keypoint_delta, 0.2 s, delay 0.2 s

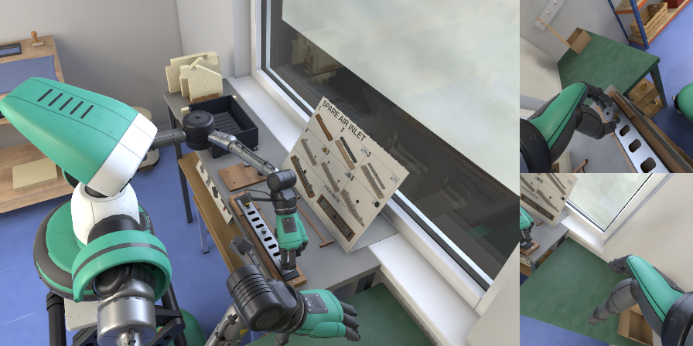R 84 648 332, 0 100 0, 92 0 39, 96, tips 15 -12 123, 21 106 124, 4 106 125, -13 107 122, -28 104 102. L 68 926 689, 1 100 1, -22 -1 98, 30, tips 15 -24 125, 24 -69 125, 6 -70 125, -10 -43 57, -22 -41 51. Base. Camera 981, 0 67 75, 100 0 0

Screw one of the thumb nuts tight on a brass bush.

R500500500 L500500499465500481532499516t500501500i499499500m500500500r500503508l501502507 B500500500
